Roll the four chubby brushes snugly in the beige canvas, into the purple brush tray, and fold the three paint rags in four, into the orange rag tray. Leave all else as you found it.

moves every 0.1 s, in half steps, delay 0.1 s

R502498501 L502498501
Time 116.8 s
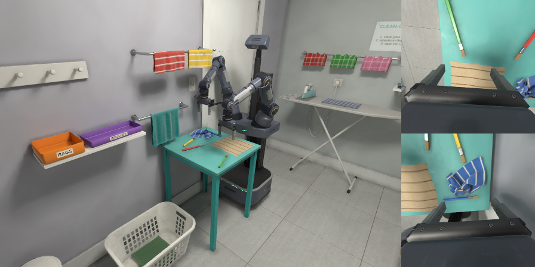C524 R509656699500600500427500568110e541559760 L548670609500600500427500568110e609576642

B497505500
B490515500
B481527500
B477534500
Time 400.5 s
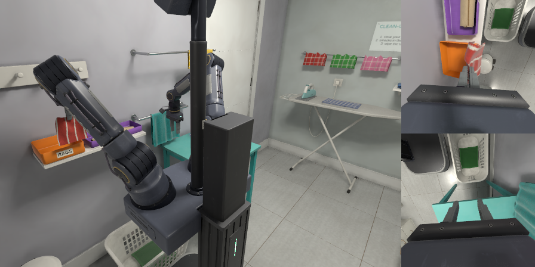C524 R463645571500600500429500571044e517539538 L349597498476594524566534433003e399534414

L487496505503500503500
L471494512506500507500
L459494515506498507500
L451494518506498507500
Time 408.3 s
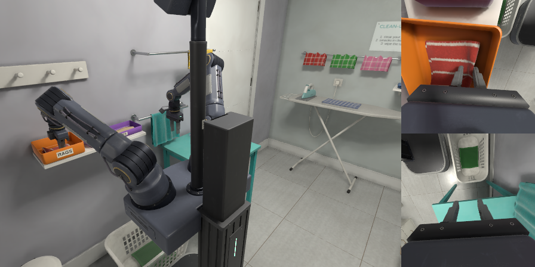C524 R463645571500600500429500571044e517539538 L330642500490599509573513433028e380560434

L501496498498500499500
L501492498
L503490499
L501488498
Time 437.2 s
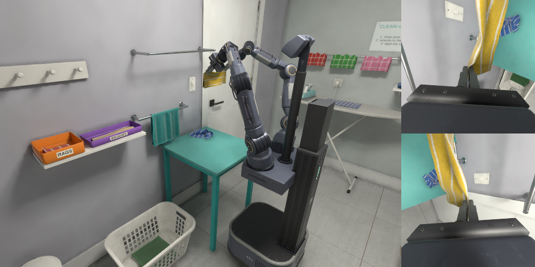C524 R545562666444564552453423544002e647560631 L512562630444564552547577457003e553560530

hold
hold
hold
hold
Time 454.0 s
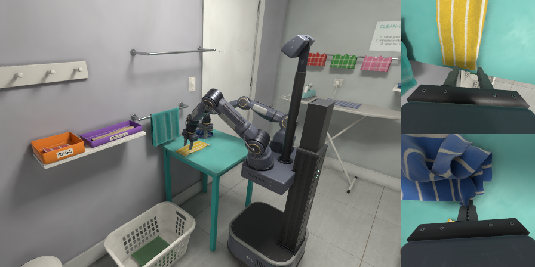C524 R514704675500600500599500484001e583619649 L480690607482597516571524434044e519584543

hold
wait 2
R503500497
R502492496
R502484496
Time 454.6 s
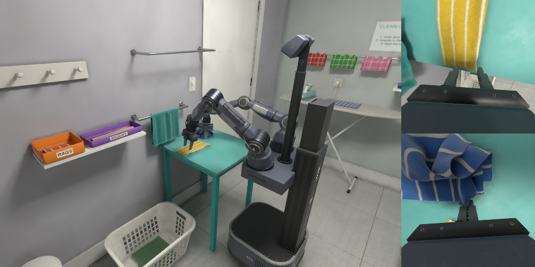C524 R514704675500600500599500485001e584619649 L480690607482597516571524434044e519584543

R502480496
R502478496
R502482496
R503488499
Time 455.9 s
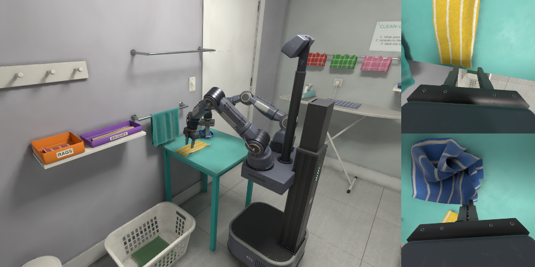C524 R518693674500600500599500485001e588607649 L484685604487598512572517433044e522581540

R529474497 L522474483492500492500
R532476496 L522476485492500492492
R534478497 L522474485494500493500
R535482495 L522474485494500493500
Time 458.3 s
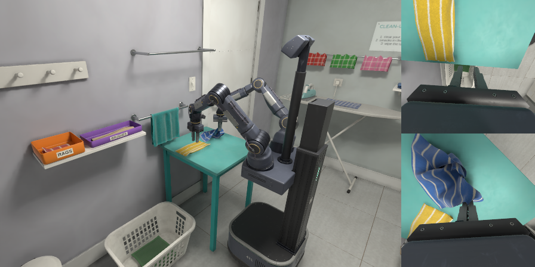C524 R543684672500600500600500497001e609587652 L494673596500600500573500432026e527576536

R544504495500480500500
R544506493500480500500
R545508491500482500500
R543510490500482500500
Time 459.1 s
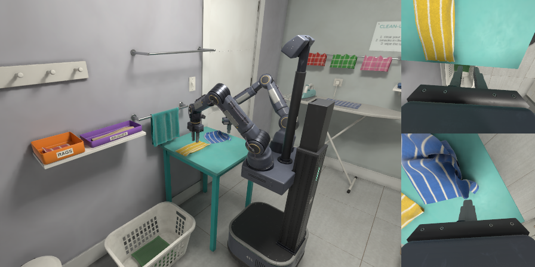C524 R561688668500600500597500526000e621580654 L494673596500600500573500432026e527576536

hold
hold
hold
R504492506500484500510 L511498516500488500500
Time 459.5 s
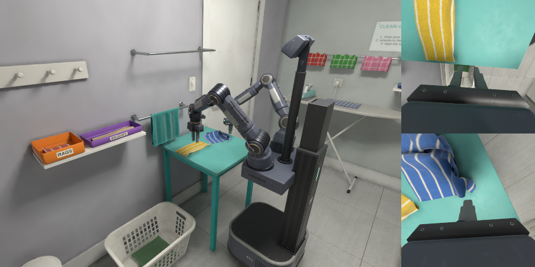C524 R563688668500600500596500529000e622580654 L494673596500600500573500432026e526576536

R504486515500468500508 L519498532500474500500
R505484519500462500500 L525500543500470500500
R505484518500462500510 L529502549500470500500
R505484518500462500500 L532502557500470500500
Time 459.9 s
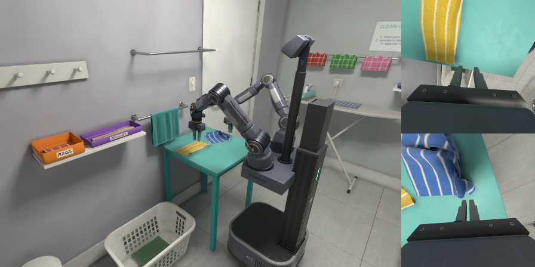C524 R563686670500600500589500546010e624580655 L497673602500600500582500443026e527576540

R505484518500462500500 L536504563500470500500
R505484518500462500506 L538508569500470500500
R505482518500462500509 L540510574502468501500
R505484518500462500500 L540514574502468501500
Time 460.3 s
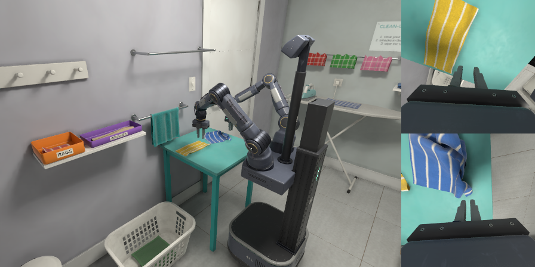C524 R564683675500600500570500572015e628581658 L505675617500600499594499466026e529579554

R504484517500462500503 L540518574500470500503
R505484518500462500500 L540522574500470500500
R504482517500462500503 L540526574500470500500
R506484516500464500500 L537532570502470501500
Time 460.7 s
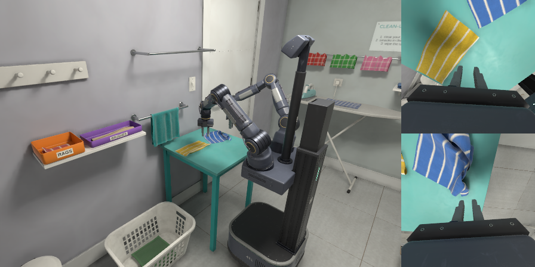C524 R565680679500600500547500588021e631581659 L514679634501600499599499488026e532584568

R504484515500462500503 L534536567502470501500
R505484518502462501500 L530538561500470500500
R504484517502462501503 L527540553500470500500
R504484517500462500500 L524542545502470501500
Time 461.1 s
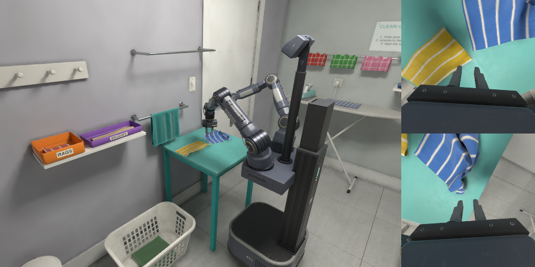C524 R566676683500600500520500598027e633582661 L521687648500600499599500511029e536593582

R504482517500462500503 L520540539502470501500
R504482517500462500500e510512513 L516536533502470501500
R504484515500464500500 L511530524500472500500
R503490508500478500500 L508518512500482500500
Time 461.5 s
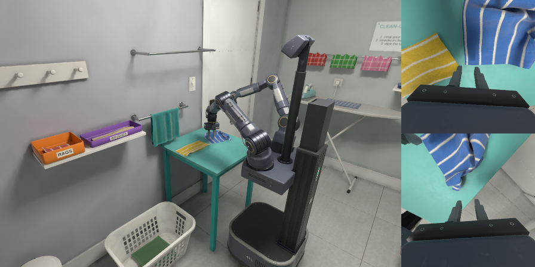C524 R567673686500600500495500600030e635583662 L525695655500600500595500530029e539598588

R502496501
hold
L499498497
hold
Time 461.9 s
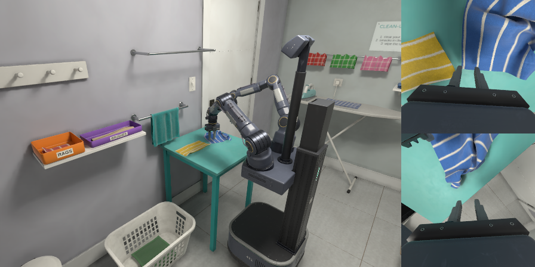C524 R567672688500600500486500599030e636584663 L526697657500600500593500538029e540600590

hold
R500498496 L499498497
R498498495
hold
L500498496
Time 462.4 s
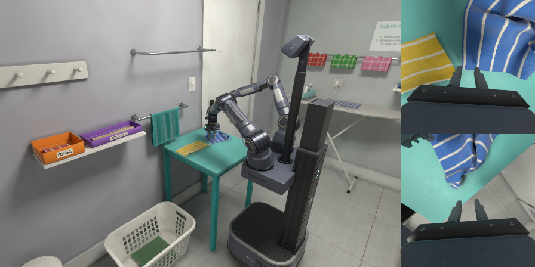C524 R567672687500600500486500599030e636584663 L525697657500600500593500537029e540601590

hold
hold
L501510498
L503522499
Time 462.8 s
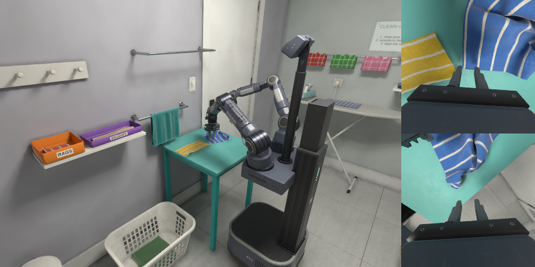C524 R567672687500600500486500599030e636584663 L525698657500600500593500537029e540601590

L503528499
L503526499
L503520499
L501512498
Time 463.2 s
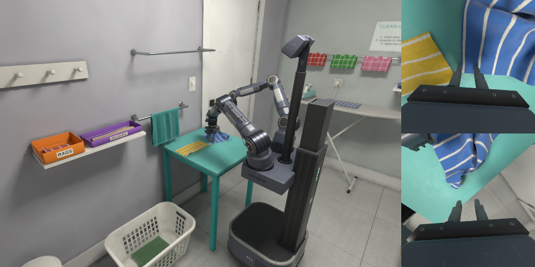C524 R567672687500600500486500599030e636584663 L526704657500600499593500537029e540604592

L501508498
L501508498
hold
hold
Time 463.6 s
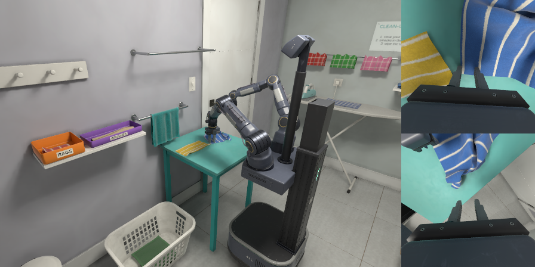C524 R567672687500600500486500599030e635584663 L526705657500600500593500537029e540604592

L501506498500500500496
hold
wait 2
L502506496
hold
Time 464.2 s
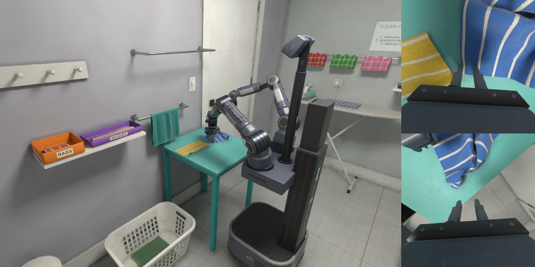C524 R567672687500600500486500599030e635584663 L526705657500600500593500537025e540604592

L502506496500500500495
hold
L502506496500500500495
hold
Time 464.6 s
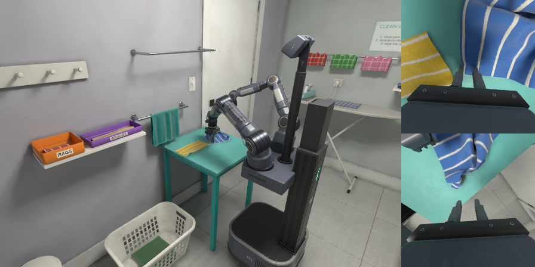C524 R567672687500600500486500599030e635584663 L526705657500600500593500537017e540604592

L502506496500500500494
hold
L502506496500500500496
hold
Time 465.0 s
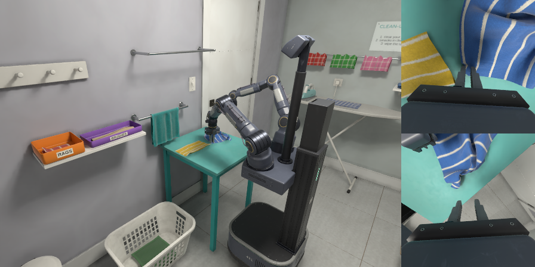C524 R567672687500600500486500599030e635584663 L526705657500600500593500538006e540604592

L500506496498500499497
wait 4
L500506496500500500504
hold
hold
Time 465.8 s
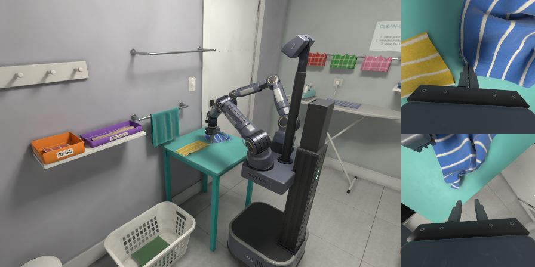C524 R567672687500600500486500599030e635584663 L526705657501600500593500538002e539604592

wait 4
R491500501500484500500 L502494494
R481500503500470500500 L505480493
R477500503500464500500 L509470495
R477498503502462501500 L509466493
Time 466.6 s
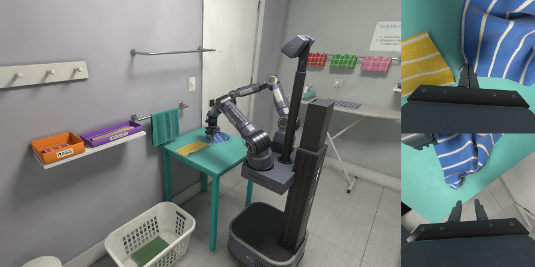C524 R564673688500600499472501596030e633586664 L526702657500600500593500538002e540602591

R479500504502464501500 L514468487500498500500
R479500504500464500500 L521470481500496500500
R480500502500464500500 L523472477500496500500
R479500504500464500500 L524474475500496500500
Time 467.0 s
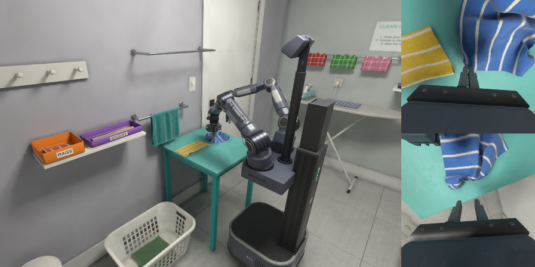C524 R559673689500600499447500585030e630590666 L530696654500600500592500539002e542595588

R479500504500464500500 L523474473500496500500
R477500503502464501500 L523476471500496500500
R479500504502464501500 L523478471500496500500
R479500504500462500500 L524480469500496500500
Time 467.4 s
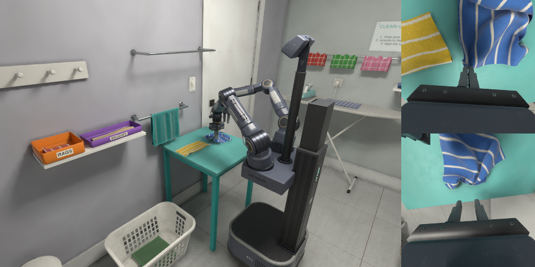C524 R555673690500600500426500568030e626593668 L535691649500600500591500542002e544588583

R479500504500464500500 L522484468498496499500
R477500503500464500500 L523484466498496499500
R477500503502464501500 L524486465500496500500
R479500504502464501503 L522488464500496500500
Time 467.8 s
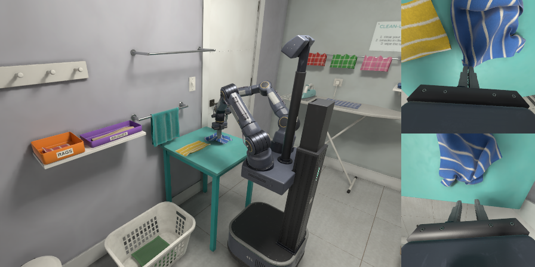C524 R550674692500600499411500546030e622597669 L539687642500600500590500544002e546582578

R479500504500464500500e480526507 L521490461500496500500
R479500504500466500500e480526507 L519492467501496498500
R488500502500478500500 L511494479
R496498498 L504496491
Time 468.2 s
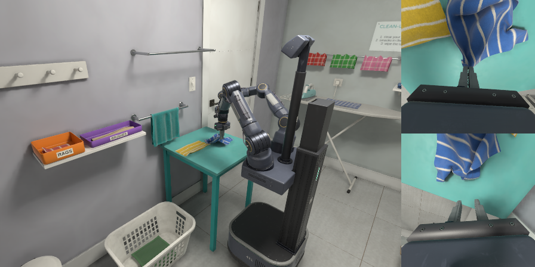C524 R545674693500600500402500521033e619601670 L543686635500600500588500547002e548577574

hold
L501500498
hold
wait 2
R487500490500494500500 L501498498503500497500
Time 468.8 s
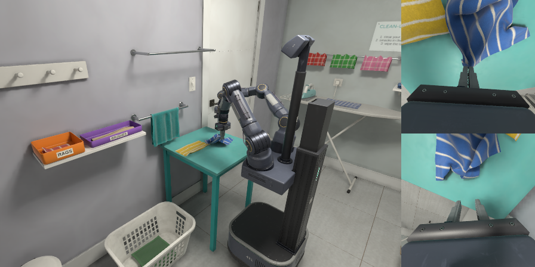C524 R545674693500600500402500520033e619601670 L544686635501600500588499547002e548577574

R470502478500488500500 L501498498505500493500
R457506468500486500500 L499498497504500491500
R453510462500486500500 L501498498504500491500
R449514461502484501500 L500498500506500492500
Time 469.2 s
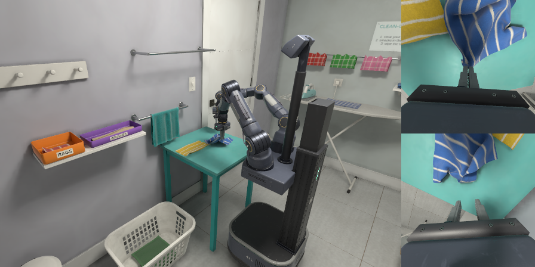C524 R540675690500600499401500513033e614603668 L544686635505600502588495547002e545578572

R445518457502484501500 L501498498506498492500
R444524454500484500500 L501498498506500492500
R444530454500486500497 L501500498504500491500
R449536456500486500500 L501500498504500491500
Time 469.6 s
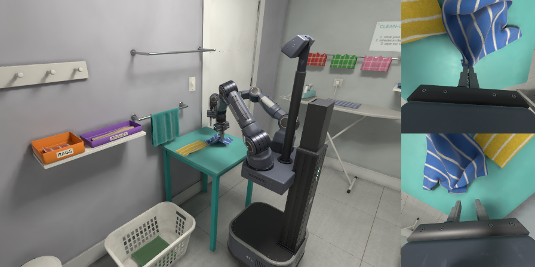C524 R528679681500600500400500502033e603608664 L544686635511599506588488547002e542578570

R455542457500484500500 L501500498506500492500
R466546462501484503500 L503498499506500492500
R477546468501486503500 L503498499504500491500
R486542477500486500500 L503498499504500491500
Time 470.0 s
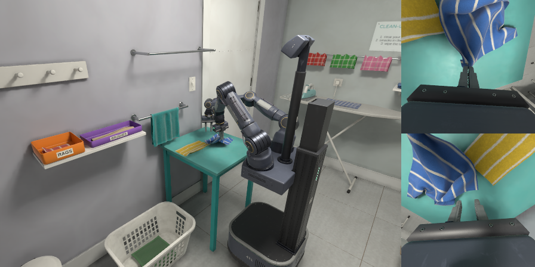C524 R518688672500600500400500491030e594615659 L544686635517598509587480546002e538579568

R492536483500486500500 L501498498506500492500
R498522490 L501498498504500495500
hold
R503498499500500500500
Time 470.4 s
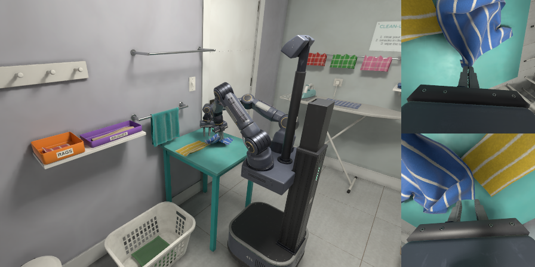C524 R516696669500600500402500482030e591619658 L544686635523597512585474545002e535580566

hold
R503498499
hold
L502500501
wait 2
